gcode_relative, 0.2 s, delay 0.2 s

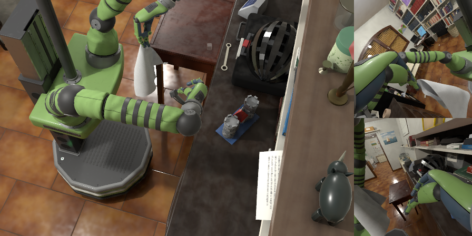R 561 -169 1385, -54 47 -70, 58 81 10, 20, tips 16 16 147, 15 68 144, 6 34 82. L 403 -97 1492, 0 -36 -93, 73 63 -24, 0, tips 16 -32 147, 15 -43 145, 7 -37 67. Camera 739 -908 2548, -13 47 -88, 96 28 1

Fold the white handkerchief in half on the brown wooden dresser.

T1 G91 G1 X0.0 Y0.0 Z0.0 A0.0 B0.0 C0.0 S20.0
